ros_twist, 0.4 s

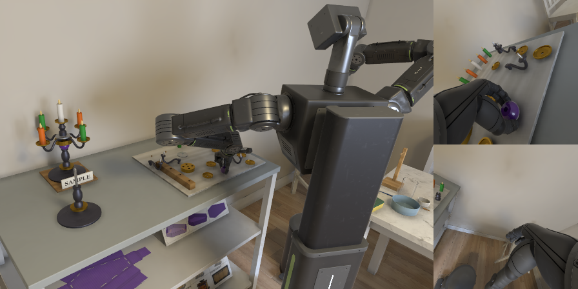R 482 -301 1184, 0 0 -100, 100 0 0, 81, tips 13 -10 103, 18 89 104, 3 90 105, -11 90 102, -24 88 86. L 408 196 847, 0 0 -100, -100 -1 0, 32, tips 13 -16 104, 20 -61 105, 5 -60 105, -8 -34 54, -18 -33 49. Base. Camera -803 594 1543, 87 -25 -42, -24 -97 9

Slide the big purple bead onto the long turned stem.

right_twist: {linear: {x: 0.000, y: 0.000, z: 0.000}, angular: {x: 0.00, y: 0.00, z: 0.00}}
right_gripper: {position: 0.081}
right_thumb: {thumb_x: 0.000, thumb_y: 0.000, thumb_z: 0.000}
right_index: {index_x: 0.000, index_y: 0.000, index_z: 0.000}
right_middle: {middle_x: 0.000, middle_y: 0.000, middle_z: 0.000}
right_ring: {ring_x: 0.000, ring_y: 0.000, ring_z: 0.000}
right_little: {little_x: 0.000, little_y: 0.000, little_z: 0.000}
left_twist: {linear: {x: -0.003, y: 0.005, z: 0.021}, angular: {x: 0.00, y: 0.00, z: 0.00}}
left_gripper: {position: 0.017}
left_thumb: {thumb_x: 0.000, thumb_y: 0.000, thumb_z: 0.000}
left_index: {index_x: -0.001, index_y: 0.006, index_z: -0.001}
left_middle: {middle_x: 0.000, middle_y: 0.003, middle_z: 0.000}
left_ring: {ring_x: 0.000, ring_y: 0.000, ring_z: -0.007}
left_little: {little_x: 0.002, little_y: 0.000, little_z: -0.002}
cmd_vel: {linear: {x: 0.000, y: 0.000}, angular: {z: 0.000}}
